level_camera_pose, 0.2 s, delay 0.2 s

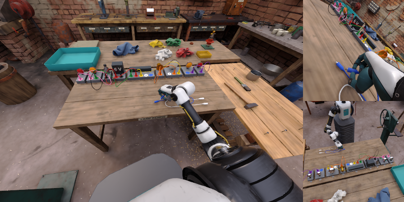R 94 548 482, -13 98 12, -63 -18 76, 2, tips 18 34 106, 19 57 108, 6 45 63, -10 43 56, -22 42 51. Base. Camera 1390, 2 78 63, 100 -3 0
R523637371487598512437482576002t500500500i500500500m500500500r500500500l500500500 B500500500

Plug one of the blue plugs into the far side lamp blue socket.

R526637373490598515437482575000t500504498i500494497m500500499
